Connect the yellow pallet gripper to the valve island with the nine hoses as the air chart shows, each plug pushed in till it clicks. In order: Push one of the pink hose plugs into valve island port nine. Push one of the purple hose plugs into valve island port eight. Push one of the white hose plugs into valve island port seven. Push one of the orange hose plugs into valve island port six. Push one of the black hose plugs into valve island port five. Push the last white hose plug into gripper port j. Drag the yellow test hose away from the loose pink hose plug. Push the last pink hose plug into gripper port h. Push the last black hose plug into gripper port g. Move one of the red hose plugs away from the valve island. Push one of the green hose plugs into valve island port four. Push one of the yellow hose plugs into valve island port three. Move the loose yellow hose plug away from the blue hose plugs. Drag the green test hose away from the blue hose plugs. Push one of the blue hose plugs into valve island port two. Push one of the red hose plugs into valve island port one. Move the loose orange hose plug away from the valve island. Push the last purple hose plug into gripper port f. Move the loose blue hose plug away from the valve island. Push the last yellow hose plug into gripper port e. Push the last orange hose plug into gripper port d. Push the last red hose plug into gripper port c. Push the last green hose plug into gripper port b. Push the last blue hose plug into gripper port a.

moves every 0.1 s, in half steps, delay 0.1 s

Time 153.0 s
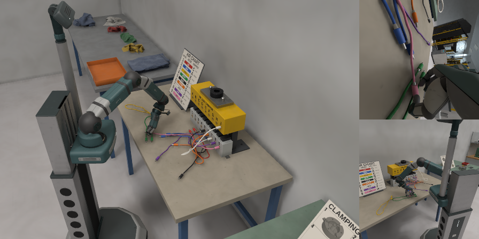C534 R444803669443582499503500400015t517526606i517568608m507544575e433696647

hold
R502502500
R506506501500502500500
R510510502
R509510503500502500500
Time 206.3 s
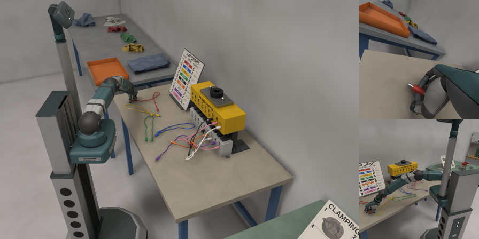C534 R405807776483598510536497593012t516527607i518563608m507544564e397714666

Rt501500500m500499507
R502492498m500500506
R504478497t501503499i500499500
R504460497
R504446497t500501500
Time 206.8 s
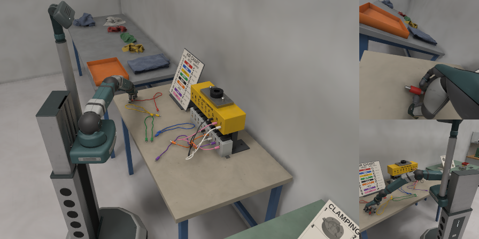C534 R406803776484598510536497593015t517525606i517568608m507543573e397710665

R504432497
R502420498
R502416498
R500428500
R500450500
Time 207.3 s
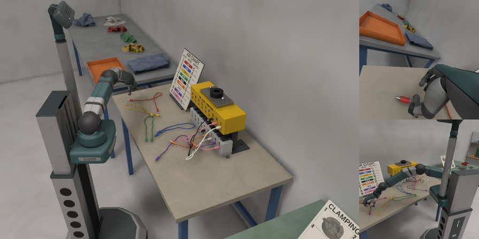C534 R407786775484598510536496593015t517526607i517568608m507543574e397699662

R500474500
hold
hold
hold
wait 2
R500492500e500492500
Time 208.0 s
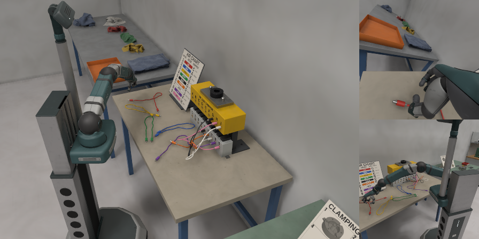C534 R407780775484598510536497593015t517526607i517568608m507543574e397695661

R500478500e500478500
R500462498e500462500
R500450498e500454498
R500444500e500452498
R500452500e500454498
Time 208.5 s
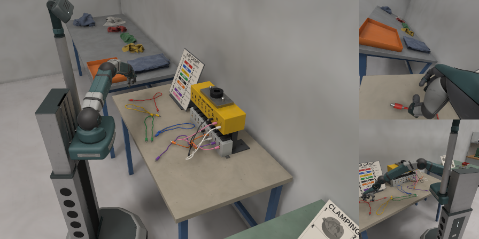C534 R407769775484598510536497593015t517526607i517568608m507543574e397686661

R500456500e500456500
R500458498e500456500
R500464498e500460500
R500478500e500474502
hold
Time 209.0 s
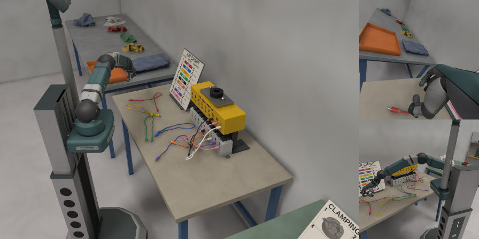C534 R406760775484598510536497593015t517526607i517568608m507543574e397675661

hold
hold
hold
R501500494500502500500t500498500i500501500
R508506472i500502500
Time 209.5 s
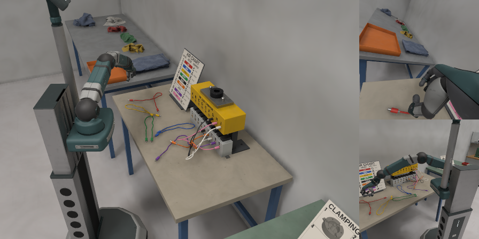C534 R406760775484598510537497593015t517526607i517568608m507543574e397675661

R518512447500504500500
R527518415498506500500
R534522392496508501500
R538526381496508501500
R539528376496510499500
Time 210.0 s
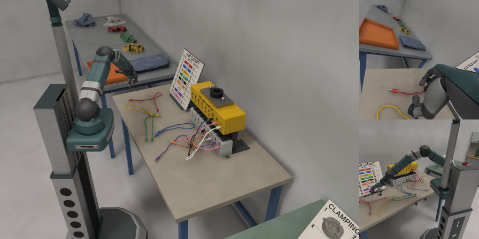C534 R414765752484598510542498591017t517524607i517570608m507543574e400658653

R541530374496510501500
R541530376496510501500
R541530376496512501500
R543528374496514501500
R543528374496514501500
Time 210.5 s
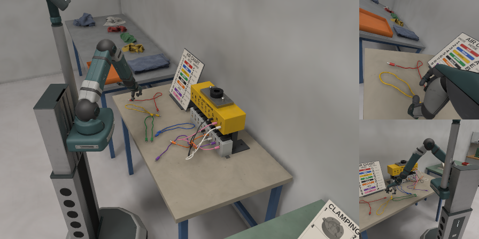C534 R424773719485598510552500586017t517524607i517570608m507543574e405647643

R541528376496514501500
R541530376496516501500
R543530376496518501500
R545530374496520501500
R543530374496522501500
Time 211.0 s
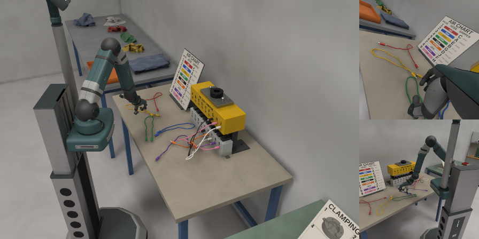C534 R433780690486599509563501577017t517524607i517570608m507543574e412644637

R543530376496524501500
R543530376496526501500
R544530378496528501500
R541528384496528501500
R534522406496524501500
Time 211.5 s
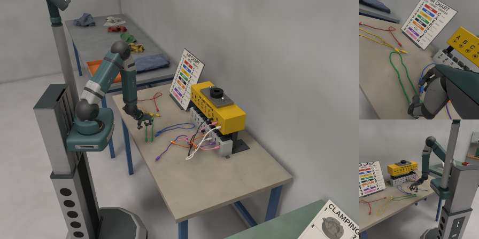C534 R444788655488599510581504558017t517524607i517570608m507543574e429647629

R524516434498518500500
R515508463498510500500
R508504485
hold
hold
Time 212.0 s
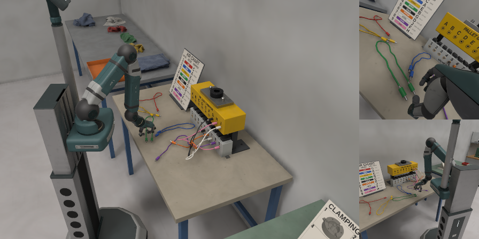C534 R447790646488599510586505551017t517524607i517570608m507543574e434649626

hold
hold
hold
R502500500
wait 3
R494524513502496498500
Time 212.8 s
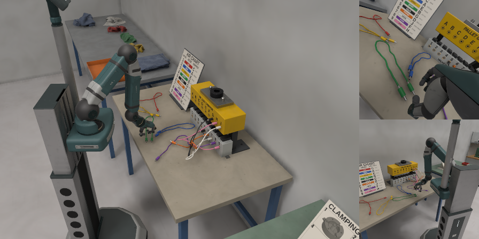C534 R447790646488599510586505551017t517524607i517570608m507543574e434649626

R488546526503490495500
R485560535505488495500
R485562533505490495500
R487556520504492497500
R493544509
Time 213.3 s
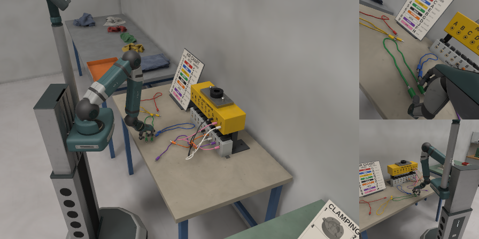C534 R445803653491599512581501558017t517524607i517570608m507543574e438666637

R498524502
hold
Rm499500501
hold
Ri500499500
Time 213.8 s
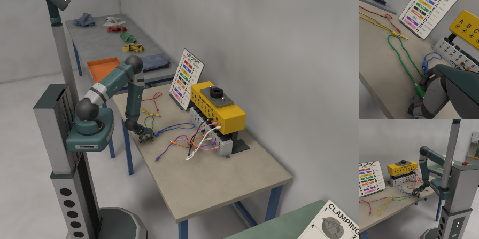C534 R444807653492599512581500559017t517524607i517570608m506543574e439669639

Rt500505500i500495500
hold
Ri500495500
Ri501495500
Ri500495500
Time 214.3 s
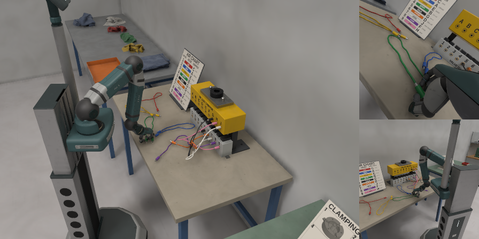C534 R444807653491599512581500559010t517529607i517565608m506543574e439669639

Rt500502500i500496500
Rt500503500
Rt500504500
Rt501505498i501494497m500501499
Rt502510494i503487493m501500497
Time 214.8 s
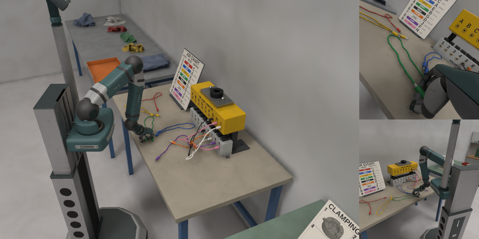C534 R444807653491599512581500559005t517532607i518561608m506543574e439669639

R498502502500498500500t502512493i503486492
R498502502493488495500t501508496i501491496m500500497
R500500502486474488500t501507497i500493497m500500497
R501500504479458479500t501505499i500495499m500500497
R499498504476448473500t501500500i500498500m500500497
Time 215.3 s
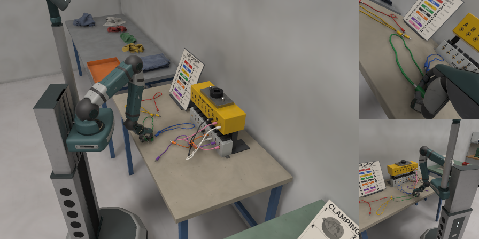C534 R444808653495600507575499566002t517534605i518558607m506543570e438669639

R496500503477444469500t500499500i500499500m500500497
R498502500478444465500m500501498
R498502500482444462500m500501500
R496502501486446460500m500501502
R496502501487448455500i500499500
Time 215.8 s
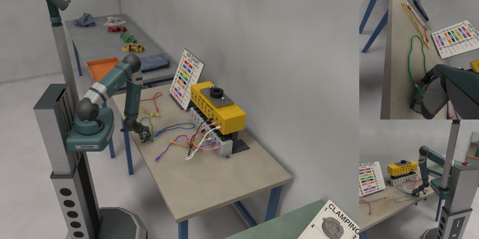C534 R446807653530595492530499596004t518532606i518559607m506544566e435670642

R496504499489452453500m500500502
R498504498492460459500m500500502
R498504498493470467500
R498504498495482481500t500501500i500498500
Rm500500499
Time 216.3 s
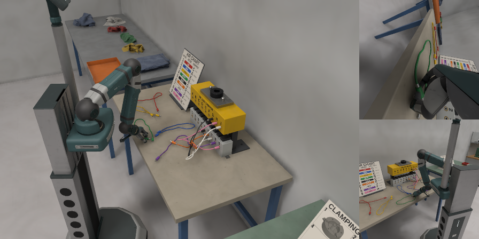C534 R446806654562578502494503600004t518532606i518559607m506544569e435678646

R500504498500498498500i500497500
Ri500498500
hold
Rt500501499m500500501
Rt500508496i501492496
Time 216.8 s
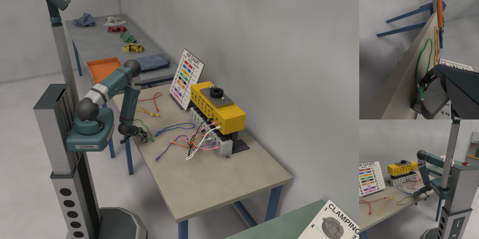C534 R446806654564577502492503600004t518533606i518559607m507544568e434678647

Rt501515492i503485492m500500499
Rt502520488i504481488m500500497
R499502496i504482489
R499488496t503520489i504481489m500500497
R500484498
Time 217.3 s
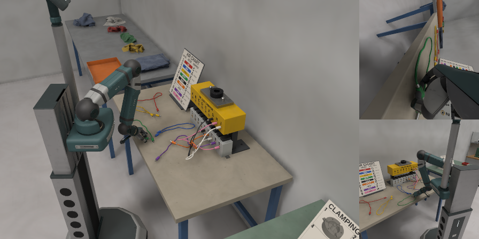C534 R446806654564577502492504600001t517535605i519557607m507544566e434678647

Rt502516491i503484491m500501497
Rt502513493i503487493
R502498500t501509496i501491496m500501498
hold
Ri502491495
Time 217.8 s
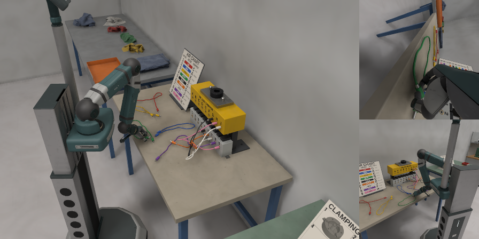C534 R446804654564577502492504600002t517534606i518558608m507545562e434676646

hold
R502498500
R516484501496500499500
R537464506490500498500
R565448512481500497500
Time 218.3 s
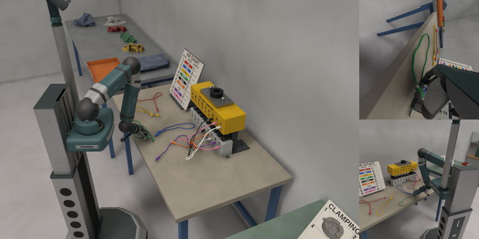C534 R450800655565576499492507599002t517534606i519558608m507545562e434670643

R591440514473498498500
R612446517467494497500t502511494i502489494m500500501
R624458519465490497500t502513492i502487492
R631466520466488501500t503515491i503485490
R632468518466486503500t503517490i502483489
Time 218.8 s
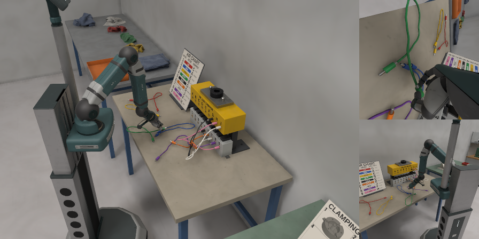C534 R479788659567572483486535593002t517535605i521557608m507545563e435652628

R632472518466484505500t503518489i501482488
R630476516469482507500t503520488i504481487
R628486516469480509500i504481488
R624498515473478508500
R599522515481484507500
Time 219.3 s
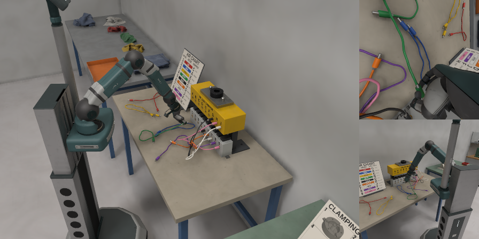C534 R513783663566570474468558575001t517535605i519557608m507545563e445660625

R569544514490492504500
R542552512
R526550510
R513532506
hold
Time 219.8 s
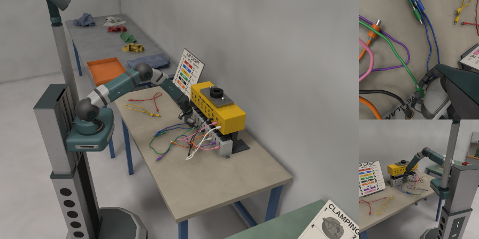C534 R525794666566570473465561571001t517535606i519557608m507545563e452674627

Rt503516491i503484490m500500499
Rt503512494i503487493m500500498
Rt502508496i501491495
Ri502491495
Rm500500501
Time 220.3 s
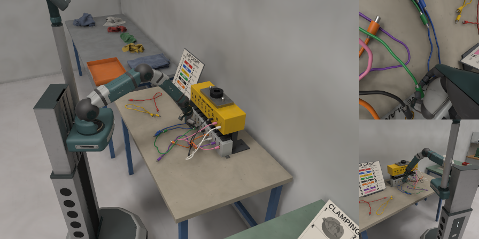C534 R525794666566570473465560571002t518534606i518558608m507545561e452676627

hold
R502502502497500505500
R505506507494502511500
R507506509492504513500
hold
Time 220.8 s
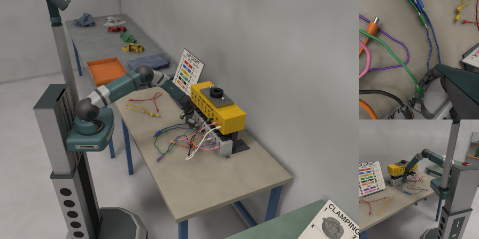C534 R526795667561573470462561570002t518534606i519558608m507545562e453679628

hold
hold
hold
R502498502503500495500
R507496503507500491500
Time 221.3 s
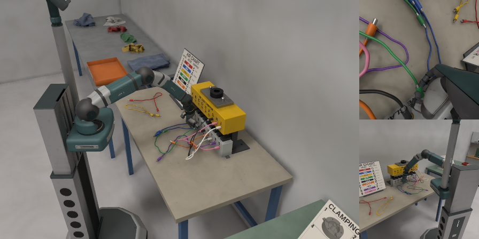C534 R526795668561573470462561570002t518534606i519558608m507545562e453679628

R509496503
R510498502
R511500504
R509498503
R506496501
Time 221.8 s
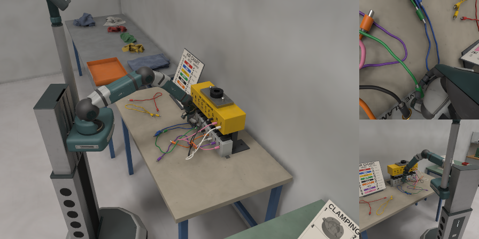C534 R528795668563572471464560571002t518534606i519558608m507545562e453680628

R508496501502500498500t501510495i502490494
Rt501512494i502488493
Rt502514493i503486492
Rt502516491i503484490
Rt503518490i504482489
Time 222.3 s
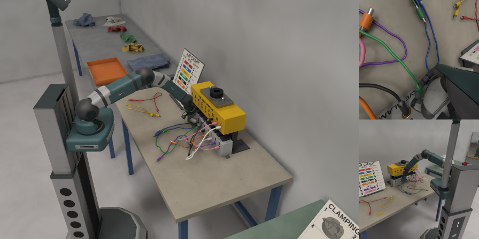C534 R529795669564571472464560571002t518534606i518557607m507545562e454680628

Rt503520488i505481487
R504496501
R510498502
R515498504t503519489
R519496505
R522494509
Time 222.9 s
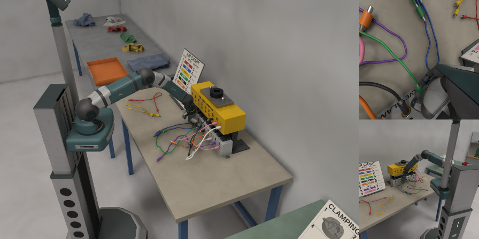C534 R530795669564571471464560571001t518535605i518557607m507545562e454682628

R524492508
R522492509
R522492509
hold
R513494504
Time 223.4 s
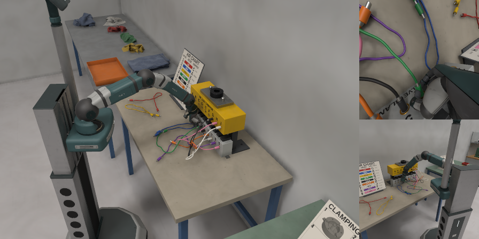C534 R532795670564572471464561571001t521535604i518558607m507545562e454684628

R506494501
R502494500
R500496500
hold
R502496500
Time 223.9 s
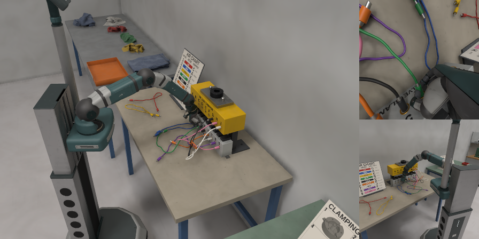C534 R532795669564571471465560571001t520535605i518558608m507545562e454682628

hold
hold
R500500500500500500500
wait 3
Rt501512494i503487493
R502498500t500502499i500497499
R502496500t500498500i500501500
Rt500496501i500503500
Rt499492500i499508499m500499502
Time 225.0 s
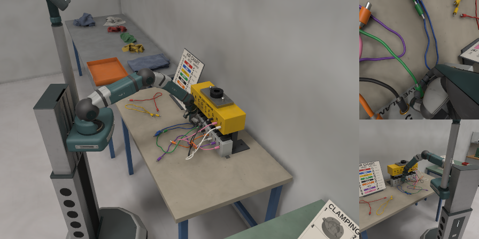C534 R532794669564571472464560571005t520533606i518560608m507545562e454682628

Rt498490501i499510499m500499506
Rt498495500
Ri500502500m500500506
R496496501t499501500m500500506
R483482505500498500500
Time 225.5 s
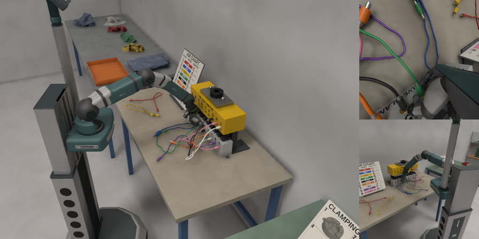C534 R532794670564571472464560571016t517525606i517569608m507544571e454682628

R466466505500496500500m500500503
R449452498500496500500
R435452500502500502500m500500501
R422458520509510503500
R414470546515522506500
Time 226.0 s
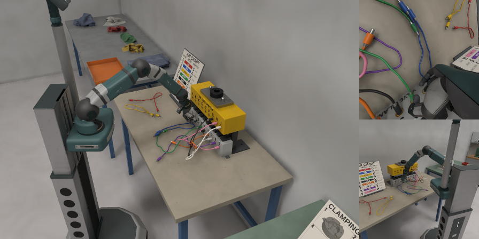C534 R517783672564572473465558573015t517526606i517568608m507544574e446666628

R409482569521530507500
R408492583526536510500
R406498587526536512500
R407500589526536514500
R407502589528536514500
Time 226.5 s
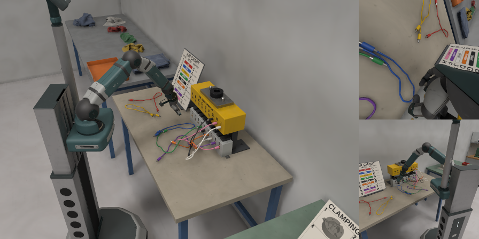C534 R493781692548583473486537592015t517526606i517568608m507544574e435660636

R406508587529534516500
R406518585527534518500
R408524585527534520500
R415522580525530520500
R425518566521526519500
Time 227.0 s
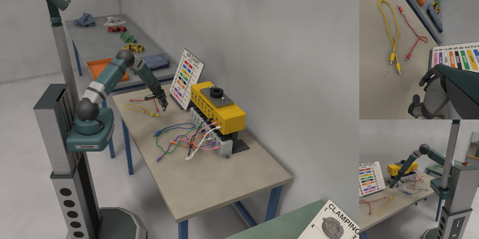C534 R469786714527595483512514598015t517526606i517568608m507544574e425664646

R441512552517520516500
R459506535512514510500
R478502518507506505500
hold
hold
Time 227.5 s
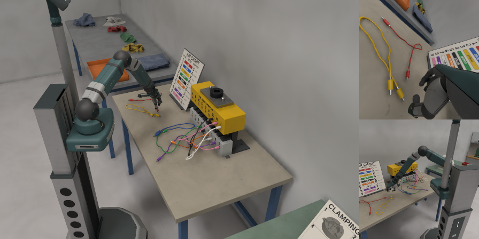C534 R460788722517598490522507597015t517526606i517568608m507544574e422666649

hold
R494526501504498497500
R490554500507498495500
R488570500507498495500
R488570500508498497500
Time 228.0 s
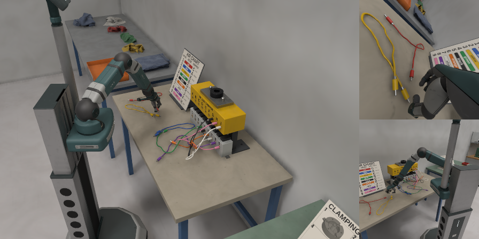C534 R458797723520598494521502598015t517526606i517568608m507544574e422672652

R492560499506498497500
R496546499
R498524500
hold
hold
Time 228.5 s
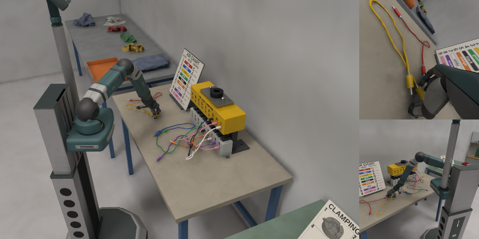C534 R457807723521598496520500598015t517526606i517568607m507544574e423680655

hold
hold
Rt500505500i500495500
hold
Ri500495500
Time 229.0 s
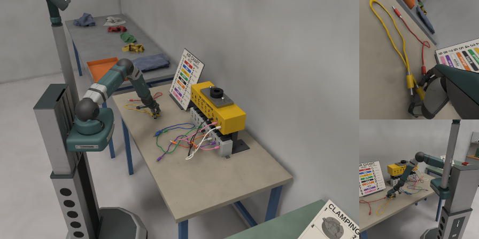C534 R457807723521598496520500598010t517529606i518564607m507544574e423680655

Ri500496500
Rt500501500
Rt500502500
Rt500501500
Rt501504498i501495498m500500499
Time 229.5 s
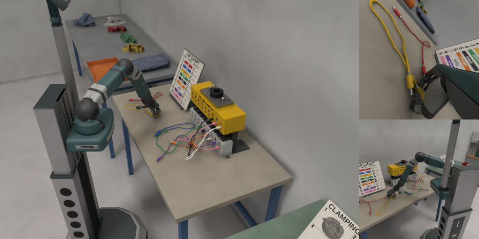C534 R457807723521598496520500598006t517532606i518561607m507544574e423680655

Rt501508496i502491496m500500497
Rt501507497
R500500500500498498500i501494498m500500497
R500500500498488490500t500505499i500495499m500500497
R500500500497476480500t501503499i500497499m500500497
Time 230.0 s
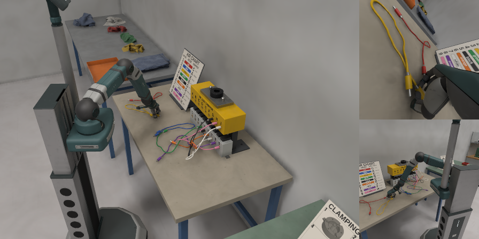C534 R457807723522597496518500598003t517533606i519558607m507544570e423680655

R500500500499464468500t501502499i500497499m500500497
R498502500500456460500i500498499m500500497
R498502498503456453500t500501499m500500497
R498502498507460452500t499500500i500498500m500500499
R498502498508468458500i500498500m500500501
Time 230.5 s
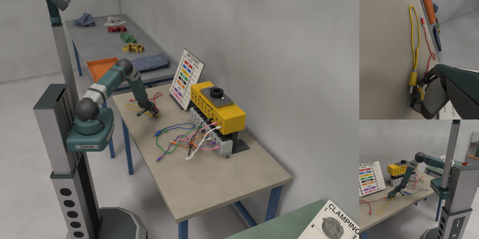C534 R458806724556582512480499598003t518533606i518559608m507544565e421681656

R498504498507478467500t499499500m500500503
R500504498505488481500t500499500m500500503
Ri500499500m500500503
Rm500500503
hold
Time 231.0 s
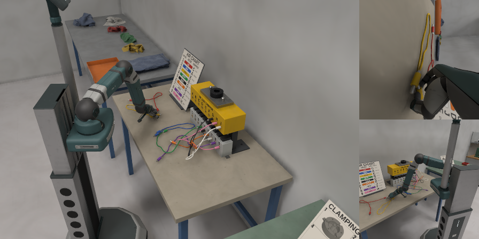C534 R458806724566572521470500595005t517532606i518559608m507544570e421683657

Rt500502499i500497499
Rt501509496i502491495
Rt502516492i503485491m500500498
Rt503520489i504481488m500500497
R500498500t503520489
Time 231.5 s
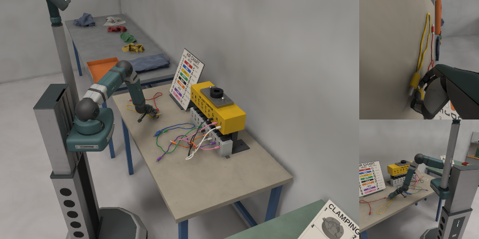C534 R458806724566572521470500595002t517534606i519558607m507544569e421683657

R500478500t503520488m500500497
R500454500i504481488m500500497
R500440500m500500497
R500444500m500500497
R502466500
